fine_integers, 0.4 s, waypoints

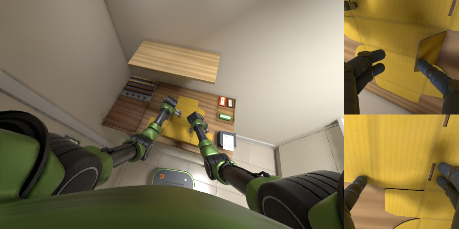R 492 -153 18, 0 1 -100, -2 100 1, 106, tips 0 -62 145, 12 61 146, -12 61 146. L 589 49 83, 12 -43 -89, 23 89 -40, 48, tips 0 32 146, 12 -32 146, -12 -33 146. Base. Head 8 61. Camera 94 10 981, 48 7 -87, 14 -99 0
49227,-15331,1758,-281,31372,112,10608,0,-6218,14520,1152,6073,14590,-1151,6126,14597,58882,4878,8297,2993,28848,-6391,4797,0,3244,14564,1151,-3230,14643,-1152,-3296,14631,0,0,0,1371,10654

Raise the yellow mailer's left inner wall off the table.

49038,-15328,649,-407,31388,111,10380,0,-6086,14589,1152,5984,14685,-1151,6019,14637,58034,12817,10395,3002,28907,-5972,4838,0,3320,14578,1151,-3293,14630,-1151,-3282,14680,6,-17,0,1371,10654
